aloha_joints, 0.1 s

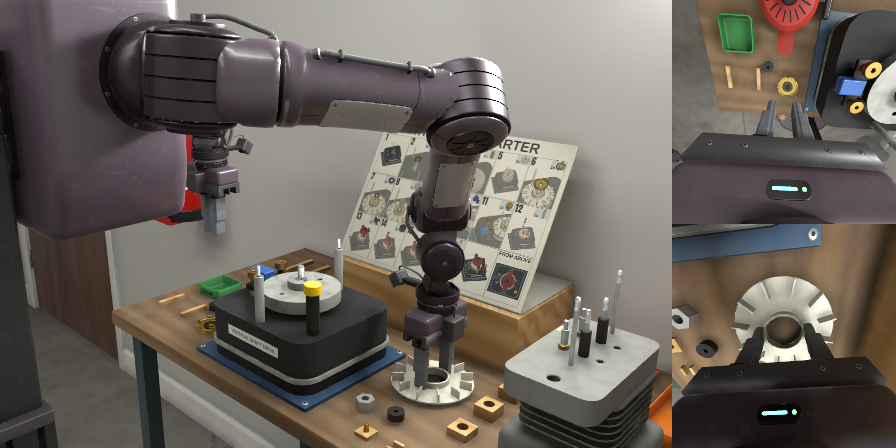R joints 84 34 -126 79 -50 2 48, 497 -237 23, 0 0 -100, 100 -1 0, 55. L joints 109 52 -122 120 -69 1 -25, 399 217 198, 0 0 -100, -1 -100 0, 20. Torso joints 810. Base. Camera -332 -818 598, 68 66 -30, 70 -72 0
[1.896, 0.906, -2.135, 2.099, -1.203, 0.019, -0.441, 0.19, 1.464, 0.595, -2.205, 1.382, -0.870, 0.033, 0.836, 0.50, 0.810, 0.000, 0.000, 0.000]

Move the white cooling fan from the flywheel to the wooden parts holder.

[1.896, 0.906, -2.135, 2.099, -1.204, 0.019, -0.441, 0.19, 1.462, 0.594, -2.205, 1.382, -0.869, 0.034, 0.836, 0.60, 0.810, 0.000, 0.000, 0.000]
